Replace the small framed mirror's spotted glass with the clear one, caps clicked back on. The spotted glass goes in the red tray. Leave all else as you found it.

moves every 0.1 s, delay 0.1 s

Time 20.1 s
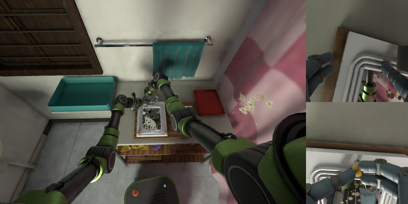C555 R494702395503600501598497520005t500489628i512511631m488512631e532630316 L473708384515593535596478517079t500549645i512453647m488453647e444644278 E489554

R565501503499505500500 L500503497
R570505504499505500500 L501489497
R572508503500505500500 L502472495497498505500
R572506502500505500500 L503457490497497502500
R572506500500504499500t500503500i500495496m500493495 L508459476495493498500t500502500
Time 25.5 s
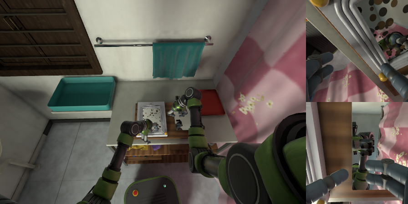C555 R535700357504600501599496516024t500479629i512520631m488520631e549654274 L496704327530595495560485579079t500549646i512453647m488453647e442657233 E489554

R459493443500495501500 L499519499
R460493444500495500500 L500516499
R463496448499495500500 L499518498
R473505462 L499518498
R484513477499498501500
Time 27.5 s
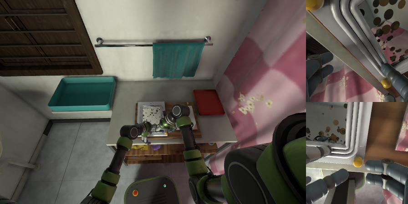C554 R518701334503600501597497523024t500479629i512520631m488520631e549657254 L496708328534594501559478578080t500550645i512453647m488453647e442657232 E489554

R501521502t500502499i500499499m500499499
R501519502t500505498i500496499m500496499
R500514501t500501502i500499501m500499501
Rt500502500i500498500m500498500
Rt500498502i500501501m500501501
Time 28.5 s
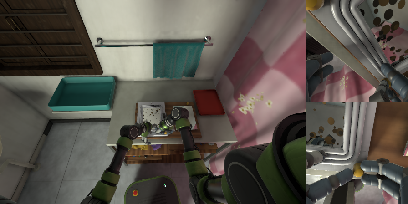C554 R518708334503600501597497524009t500487629i512513631m488512631e549657254 L496708328534594501559478578079t500549646i512453647m488453647e442657232 E489554

Rt500502499i500499499m500498499
Rt500506496i500497497m500496497
Rt500511493i500494496m500494495
Rt500511493i500493496m500493495
Rm500492495
Rt500508496m500491495
Ri500492496
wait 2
R500498501
R500496501
R500493502 Lt500497501
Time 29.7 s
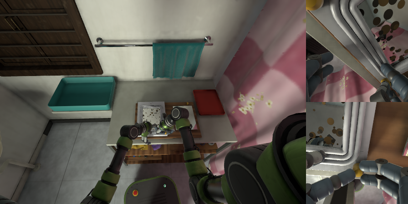C554 R518708334503600501597497524006t500489628i512512630m488512631e549657254 L496708328534594501559478578079t500549646i512453647m488453647e442657232 E489554

R500492502
R500490502
R500493501t500507497i500491494m500489494
R500496501
hold
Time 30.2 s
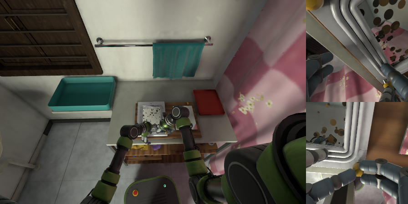C554 R518705334503600501597497524005t500490627i512512631m488512631e549657254 L496708328534594501559478578080t500550645i512453647m488453647e442657232 E489554

hold
Lt500496502
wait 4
R501502501t500507497m500489492
hold
hold
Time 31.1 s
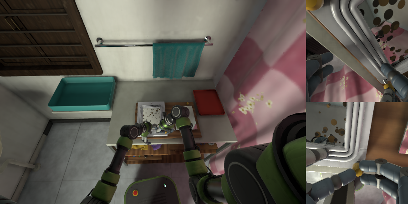C554 R518705334503600501597497524005t500490628i512511631m488512631e549657254 L496708328534594501559478578079t500549646i512453647m488453647e442657232 E489554

R500501501
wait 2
R502488505
R506478512500501500500t500507498i500490493
R514481530500503500500
R523492547500505500500 L500513499
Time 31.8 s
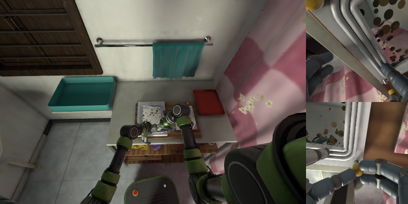C554 R519700336503600501597497524005t500490628i512511631m488511631e549657255 L496708328534594501559478578080t500549646i512453647m488453647e442657232 E489554

R529502559499506500500 L500503499t500495501
R532506564499506500500 L499490500494501504500
R533507565500506500500 L496474502495503504500
R533506564501506499500 L491462505497507502500
R533505563501506499500 L483466509500512501500t500501500
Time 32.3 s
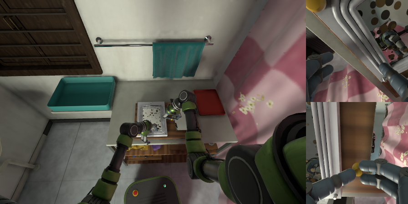C555 R532702361503600499599497515005t500490628i512511631m488511631e549653277 L494702327531595496562483577075t500545647i512453647m488453647e442657233 E489554

R533505562501506499500 L476481511502517499500t500503499
R533506563501506500500 L472494515503520498500t500504499
R532507563501506500500 L470500517503522498500
R530509559501505500500 L470502519503522497500
R527512552501505499500 L470502518503522497500
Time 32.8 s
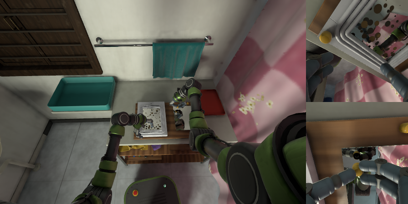C555 R544704386503600500600497507005t500490628i512511631m488511631e552644298 L485697333531595491578480559079t500549646i512453647m488453647e443656240 E489554

R519519535t500506498m500488491 L470502517504522497500
R511525519 L470501516504522497500
R504525506 L470501516504521496500
R500520501 L470501517504521496500
R499512499 L470502516504520496500
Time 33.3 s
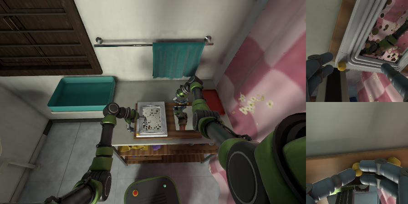C555 R550713397503600500600497504005t500490629i512511631m488511631e556632315 L473698340532594486591474531079t500549646i512453647m488453647e441653254 E489554

L472502515504519496500
L477501512503516497500
L483500509502512498500
L490500506501507499500
hold
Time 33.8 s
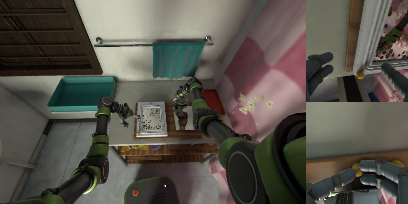C555 R550715398504600500600496504005t500490628i512511631m488512631e557630317 L463699346533593483594468508079t500549646i512453647m488453647e437648268 E489554

hold
Rt500505499i500490492
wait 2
Rt500502500i500495497m500494496
Rt500501500i500500501m500499500
Rt500498500i500502500m500501500
Rt500497500i500503500m500503500
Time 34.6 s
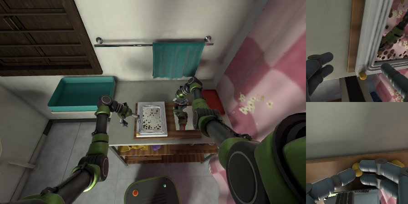C555 R550715398503600500600497504005t500490628i512512631m488512631e557630317 L462699346533593483595468507079t500549646i512453647m488453647e437648269 E489554

Rt500495501i500504500m500504500
Rt500491501i500508500m500508500
Rt500490501i500508500
Rt500493501i500505500 L500499498
Rt500497501m500501500
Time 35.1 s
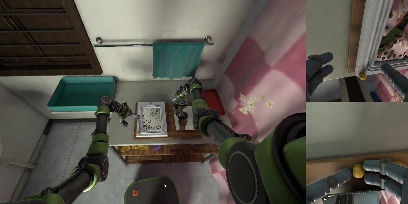C555 R550715397504600500600496504020t500481629i512519631m488519631e556630316 L462699346533593483595468507079t500549646i512453647m488453647e437648268 E489554

Ri500500499
R499492498t500501500
R499480498
R494470491500501500500
R485468478500503500500
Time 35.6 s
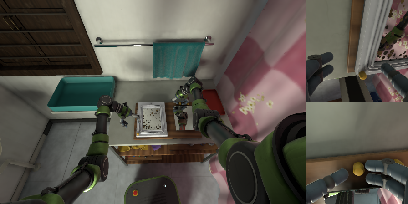C555 R550713397504600500600496504024t500479630i512520630m488520631e556632315 L462699346533593483595468507079t500549646i512453647m488453647e437648268 E489554

R474473463500505500500
R466481452500506500500
R462487446500507500500
R461491444499507501500
R461493444499507501500
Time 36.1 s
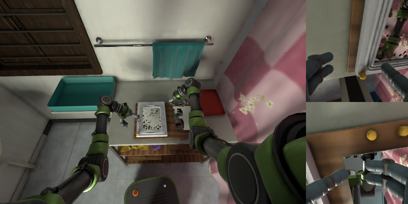C555 R540703384504600500600496497024t500479630i512520630m488520631e552645296 L462699346533593483595468507079t500549646i512453647m488453647e437648268 E489554

R461493444499507500500
R460493444500507500500
R460493445500507500500
R460493446500506501500
R459493447500506501500
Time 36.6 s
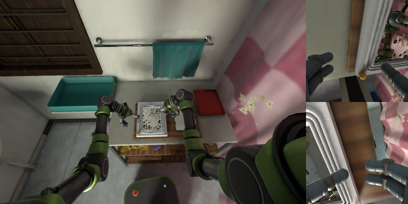C555 R524701361504600500599496487024t500479630i512520630m488520631e547654273 L462699346533593483595468507079t500549646i512453647m488453647e437648268 E489554

R456494449500506500500 L500506499
R453494452499506500500 L500517499
R449494457499505500500 L500525499
R445495463500504501500 L500527499
R441496470500503501500 L500524500
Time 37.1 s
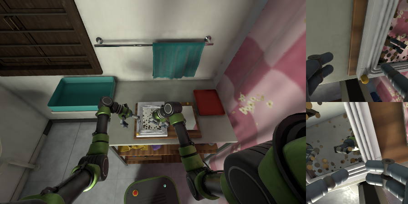C555 R503698339504600499598496478024t500479630i512520630m488520631e548657256 L462704346533593483594468507079t500549646i512453647m488453647e437647270 E489554

R438497479 L500520499
R437497486 L500517499
R438499491 L500515499
R448504495 L500516498
R465512498 Lt500496501
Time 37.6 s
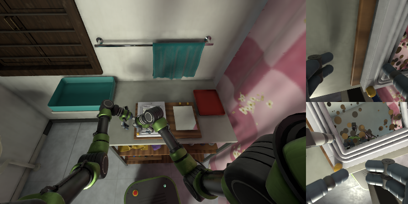C555 R478697333504600499597496476024t500479630i512520630m488520631e543656261 L462710347535592483594466506084t500553645i512453647m488453647e436647272 E489554

R483515499 Lt500493502
Lt500491502i500499500
L504511498499500505500t500489502
Lt500488502i500498500
R501500501 Lt500487502
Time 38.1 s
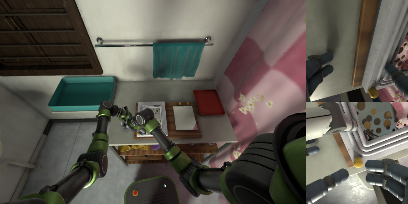C555 R471701332503600499597497476024t500479630i512520630m488520631e542656263 L462711348537592484593464506085t500555644i512453647m488453647e436646273 E489554

Lt500486502
Lt500485502
Lt500484502
R501499500 Lt500484502
Lt500483502
R501499500 Lt500483502
Lt500482501
Lt500482501
Lt500481501i500501500
Lt500481501
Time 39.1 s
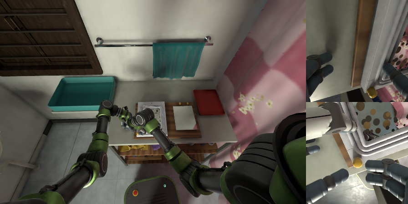C555 R471701332503600499597497476024t500479630i512520630m488520631e541656263 L462711348538591484593463505083t500552645i512452647m488453647e436646273 E489554

R500501500500501500500t500503500i500496501m500497500 Lt500480501
R500508500t500503499i500499500m500497499
R500516500t500503500i500497500 Lt500479501
R501520500t500503499i500498499m500497499
R501519500t500507497i500495498m500495498 Lt500478501
R501513500t500501500i500499500m500499500
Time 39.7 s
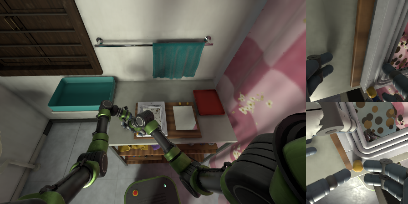C555 R471706332503600499597497475017t500483629i512517630m488516630e542656262 L462711348538591484593463505082t500552645i512452647m488453647e436646273 E489554

Rt500498501m500501501 Lt500478500
Rm500502501 Lt500478500
Rt500503501i500497501m500497501 Lt500477500
Ri500496500m500495500
Rt500505500i500495500 Lt500477500
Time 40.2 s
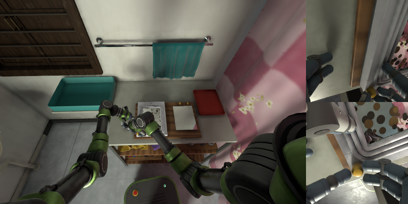C555 R471708332503600499597497475014t500484629i512515631m488515631e542656262 L462710348538591484593462505081t500551646i512452647m488453647e436646273 E489554

Rt500499500i500495500m500495500 Lt500476500
Rt500499500i500498500m500495500
Rt500503498m500499499
Rt500508496i500497498m500497498 Lt500476499
Rt500512493i500494496m500495496 Lt500476499
Rt500508496i500495497m500495497 Lt500475499
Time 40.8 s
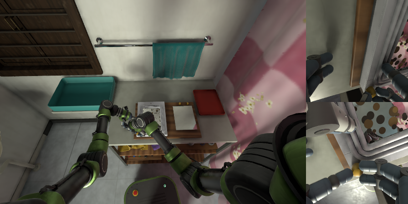C555 R471708332503600499597497475006t500488628i512512631m488510631e542656262 L462710348538591484593462505081t500550645i512452647m488453647e436646273 E489554

Ri500494497
Rm500494497
Rt500507497
Ri500493496 Lt500475499
Rt500507496m500494496
hold
Rt500508496m500493496
hold
R499501501
Ri500492495 Lt500474499
Rm500493495
Rt500509495i500491495m500492495
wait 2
R499499501
R499496501
R499494501
R499492501
R499490501t500507496i500490493m500491493
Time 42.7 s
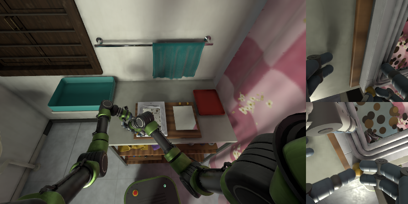C555 R471707332503600499597497475004t500490628i512512632m488511631e542656262 L463710348538591484593462505080t500550645i512452647m488453647e436646273 E489554

R500491500t500507497i500488492m500490493
R500495500 Lt500474499
hold
Lt500473498
hold
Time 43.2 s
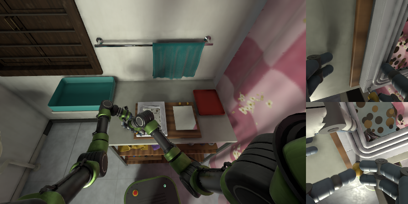C555 R471704332503600499597497475004t500490628i512512631m488510631e541656262 L463710348538591484593462505080t500549645i512452647m488453647e436646273 E489554

hold
R503489501
R508479502 L499514497
R525478505t500506498m500490493 Lt500474499
R543486509
R556494514
R560499520500499500500 L499512497t500481500i500504500m500504500
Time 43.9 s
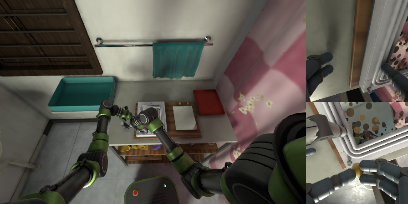C555 R478698333503600499597497475004t500490628i512512631m488510631e544656261 L463710348538591484593462505079t500549645i512452647m488453647e436646273 E489554

R558502528500497500500 L499502497t500491500i500505500
R554504536500496499500 L499490498t500493500i500505500m500504500
R549505543500495499500 L502474502501499506500t500494500i500505500m500505500
R546505547500494499500 L507462509505499505500t500494500i500505500m500505500
R543505549500493500500 L514467518511498503500t500496500i500503500m500503500
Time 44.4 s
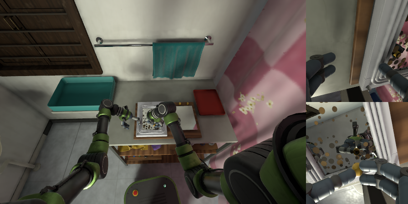C555 R501699345503600499598497479004t500490628i512512631m488510631e546656261 L462708347534592483594466506070t500544645i512457647m488457647e437647270 E489554

R541505551500493500500 L519483526516497503500t500484498i500512499m500511499
R538505553500493500500t500506499i500488491m500489493 L521496531519497502500t500495500i500504500m500504500
R536506555500493499500 L521502532519497502500t500501500i500499500m500499500
R535506556501492499500 L517503527516498501500m500496500
R534506556501492499500 L513502520512498501500
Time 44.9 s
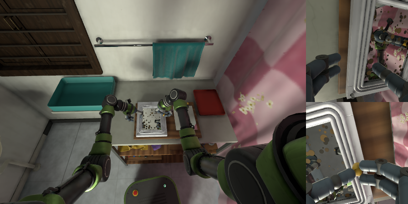C555 R519702369503600499599497490005t500489630i512512631m488510631e546651284 L470700359530595506595469502057t500537645i512463646m488463647e440648269 E489554

R534506556501492500500 L507501511i500499500
R534506554501493500500 L504500504504500500500
R531509549501493500500 L501500501
R526513541500494500500
R517520526
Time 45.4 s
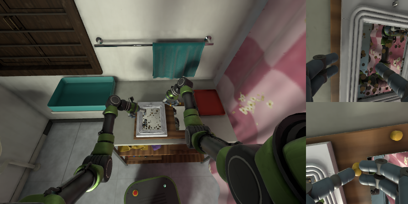C555 R532705391503600500600497501005t500488630i512512631m488510631e549638307 L473701363530594515595470500061t500539645i512461646m488461647e441648268 E489554

R509524513
R503523503
R500518499
R500510499
R500505498
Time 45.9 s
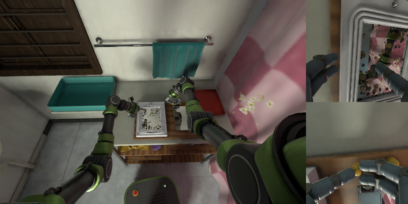C555 R536714397503600499600497503005t500488630i512512631m488510631e550632315 L473701363530594515595470500061t500539645i512461646m488461647e441648268 E489554

hold
hold
Rt500506498i500491494m500492495
Rt500502499i500497498m500497498
R499502498t500499500i500501500m500501500
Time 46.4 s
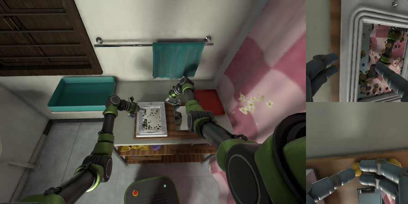C555 R536715397503600500600497503005t500489629i512512631m488510631e551632315 L473701363530594515595470500061t500539645i512461646m488461647e441648269 E489554

Rt500497501i500502500m500502500
Rt500496501i500503500m500503500
Rt500494501i500505500m500504500
Rt500490501i500509500m500510500
Rt500491500i500507500
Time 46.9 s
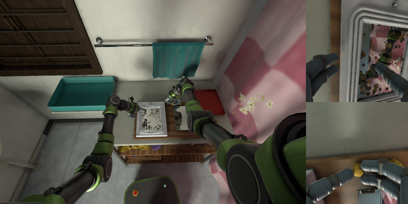C555 R536715397503600500600497503012t500485630i512515631m488513631e550632315 L473701363530594515595470500061t500539645i512461646m488461647e441648269 E489554

Rt500496500i500503500m500506500
Rm500502500
R500496499 L499501498t500498500i500503500m500503500
R500484499 L499509498t500493500i500505500m500505500
R499470496501500501500 L499518498t500498500i500503500m500503500
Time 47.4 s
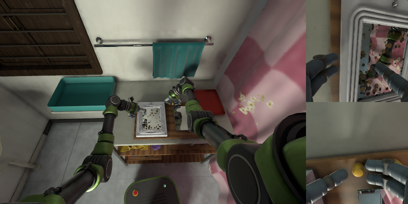C555 R536715397503600499600497503025t500478630i512521631m488521631e550632315 L473701363530594515595470500061t500539645i512461646m488461647e441648268 E489554

R498459483500500505500 L499523498t500491499i500507499m500507499
R497455467500500511500 L499522499t500497500i500504500m500504500
R496460450499500517500 L499515499t500495500i500505500m500505500
R496466439499500521500 L500508498t500496501i500504501m500504501
R495472434499500523500 Li500504500m500505500
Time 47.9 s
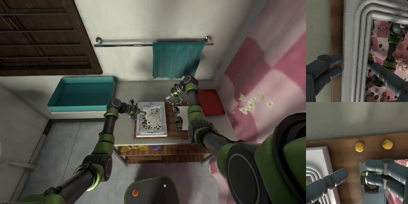C555 R535699386490600500599510503025t500479630i512520631m488521631e553645297 L472709363530594515595470500045t500531645i512469646m488469646e441647269 E489554

R494476436499500523500 Lt500496500i500505500m500500501
R495481446499500520500 Lt500495500i500505500m500499500
R496485459499500516500 Li500501500
R497491475 Lt500495500i500499500
R498495487 Lt500494500
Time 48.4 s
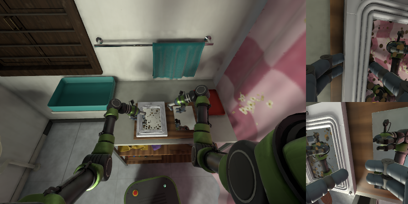C555 R532691366465594499594535503025t500479630i512520631m488521631e554652281 L472709363530594515595469500042t500530646i512471647m488469647e440647270 E489554

L499502499
Lt500494500i500501500
Lt500493500
L499502499t500493499
L499497499t500492499
L499490499t500491499
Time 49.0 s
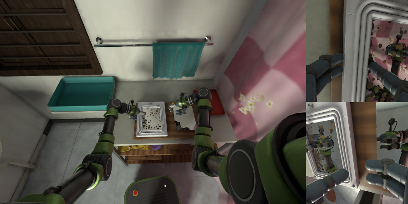C555 R532690363461592499592539502025t500479630i512520631m488521631e554653279 L472709364531594515595469500042t500529647i512470647m488469647e440647270 E489554

L499480498t500497499m500501500
L500471498t500490496i500511497m500510498
L500469498t500480491i500519494m500518495
L500472499t500473488i500523493m500523493
L500481499i500517495m500518495
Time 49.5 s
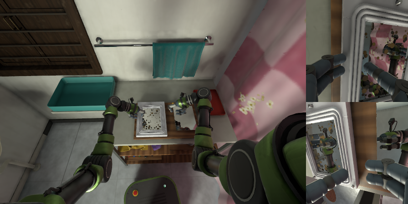C555 R532690362461592499592539502025t500479630i512520631m488521631e554653279 L472700363530594515595470500014t500512641i512481644m488480644e440648268 E489554

Lt500510506i500495504m500496503
Lt500512510i500495506m500495506
Lm500496505
Lt500501503i500502502
Lt500496501i500505500m500505500
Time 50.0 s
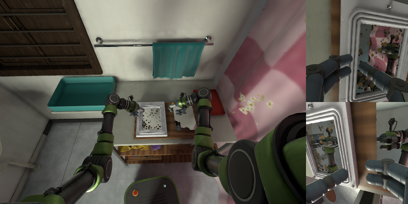C555 R532690362461592499592539502025t500479630i512520631m488521631e554653278 L472697363530594515595470500011t500512645i512484647m488484647e440648268 E489554

Lt500495500i500506500m500506500
Rt500494506i500506506m500506506 Lt500495500i500506500m500506500
Rt500477516i500522515m500522515 Lt500496500i500506500m500506500
Rt500458516i500541516m500541516 Li500506500m500506500
Rt500457510i500546509m500546509 Lt500495498i500504498m500504498
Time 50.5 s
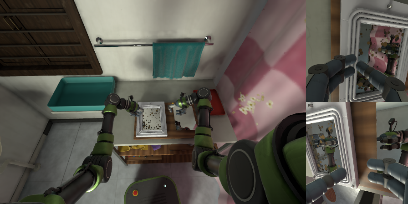C555 R532690362461592499592539502050t500466641i512533642m488533642e554653279 L472697363530594515595470500000t500506646i512492647m488492647e440648268 E489554

Lt500486493i500511495m500511495
Rt500483498i500517498m500517498 Lt500482490i500514493m500514493
Lt500477485i500519490m500519490
Lt500479486
L499501499t500481487i500516491m500516491
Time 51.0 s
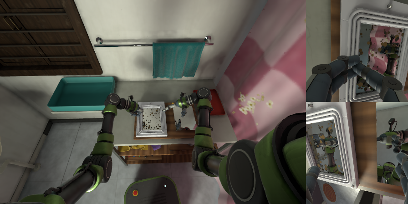C555 R532690362461592499592539502126t500425646i512573647m488573647e554653279 L472697363530594515595470500000t500500643i512497645m488497645e440648268 E489554

L499507498t500495495i500504497m500503497
L498513497500499499500t500521502i500480502m500480502
L498512496t500534503i500466502m500466502
Lt500538504i500469503m500469503
L499502498500500500500t500527501i500476500m500476500
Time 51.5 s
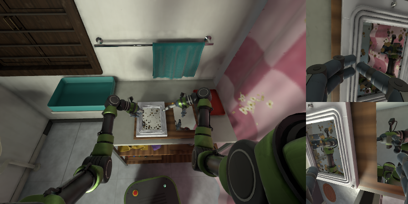C555 R532690362461592499592539502126t500425645i512574647m488574647e554653279 L472700363530594515595469501014t500515644i512484647m488483646e440648268 E489554

Lt500513500m500489500
Li500494499
Lm500498500
Lt500499500i500501500m500500499
Li500501500
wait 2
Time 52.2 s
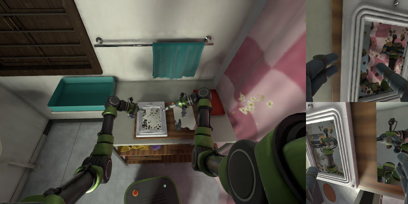C555 R532690362461592499592539502126t500425645i512574647m488574647e554653279 L472701362530594515595469501061t500540646i512461647m488461646e440648268 E489554

hold
hold
hold
L499499498
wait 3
L500510498t500497500i500503500m500503501
L501521498t500493499i500505499m500505500
L501528497t500498500i500503500m500503500
L501528498t500491499i500507499m500507499
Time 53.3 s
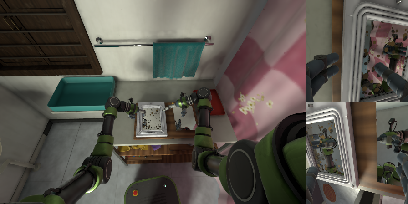C555 R532690362461592499592539502126t500425645i512574647m488574647e554653279 L472704362530594515595469501057t500537645i512463647m488463647e440648267 E489554

L500519498t500502500i500499500m500499500
Li500499500
Lt500497501i500503501m500503501
Lt500496501m500504501
hold
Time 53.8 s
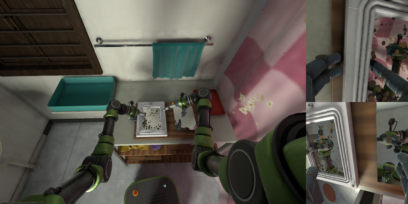C555 R532690363461592499592539502126t500425645i512574647m488574647e554653279 L472710362531594515595469501051t500535645i512467647m488468646e440648269 E489554

Lt500495500i500505500m500505500
Lt500495500i500506500m500505500
Lm500501500
Li500502500
Li500500499m500499500
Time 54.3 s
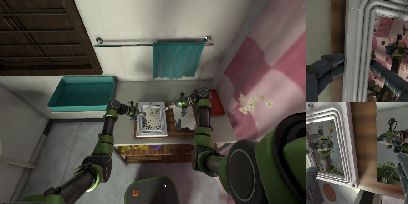C555 R532690363461592499592539502126t500425645i512574647m488574647e554653279 L472710362532594515595468501046t500535646i512472647m488471647e440648269 E489554

hold
Lt500496499i500504499m500503499
Lt500494499i500506499m500505499
hold
hold
Li500505499
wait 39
L500498498
L500491498
L500481499
L501471499t500496499i500505499m500504499
L501468499t500496499i500507499m500506499
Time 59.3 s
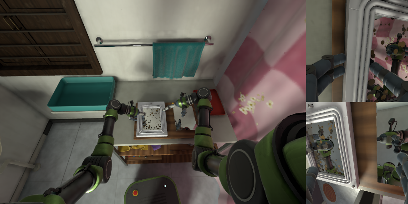C555 R532690362461592499592539502126t500425645i512574647m488574647e554653278 L472707362531594515595469501038t500529645i512474646m488473646e440648267 E489554

L501471498t500495499i500507499m500506499
L500481498m500505500
Lt500495500i500505500m500505500
Lt500499502i500502501m500502501
Lt500499502i500502501m500503501
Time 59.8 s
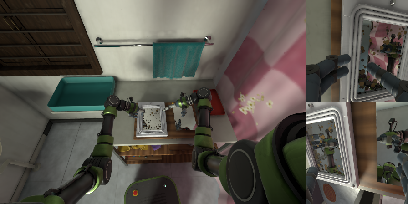C555 R532690362461592499592539502126t500425645i512574647m488574647e554653279 L472698362530594515595469501026t500524644i512482645m488480646e440649267 E489554

Lt500498501i500503501m500503501
Lt500496500i500504500m500504500
Lt500495500i500504500m500505500
Lt500495500i500505500m500505500
Lt500495500i500504500m500505500
